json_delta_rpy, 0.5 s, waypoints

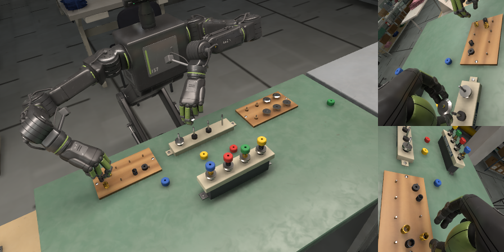R 469 -453 87, -1 0 -100, 67 75 -1, 26, tips 15 26 124, 24 67 125, 7 67 125, -10 41 65, -21 39 59. L 471 -110 120, 1 -1 -100, -62 79 -2, 24, tips 15 -25 125, 24 -64 126, 6 -65 126, -10 -43 56, -22 -42 51. Base. Camera 1113 -468 743, -65 35 -67, 55 83 -10

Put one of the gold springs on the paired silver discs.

{"right": {"position": {"x": 0.8, "y": 0.2, "z": -35.7}, "thumb": {"thumb_x": 0.1, "thumb_y": 0.2, "thumb_z": -0.7}, "index": {"index_x": 0.1, "index_y": 0.0, "index_z": 0.7}, "middle": {"middle_x": 0.0, "middle_y": 0.0, "middle_z": -0.2}, "ring": {"ring_x": 0.0, "ring_y": 0.0, "ring_z": 0.1}, "little": {"little_x": 0.2, "little_y": 0.0, "little_z": 0.1}}, "left": {"position": {"x": 3.8, "y": 3.9, "z": -27.1}, "grip": 0.10, "thumb": {"thumb_x": 1.3, "thumb_y": -19.7, "thumb_z": -5.2}, "index": {"index_x": -1.9, "index_y": 11.5, "index_z": -3.7}, "middle": {"middle_x": -0.1, "middle_y": 8.9, "middle_z": -3.2}, "ring": {"ring_x": -0.3, "ring_y": 0.6, "ring_z": 0.1}, "little": {"little_x": 0.5, "little_y": 0.4, "little_z": 0.4}}}
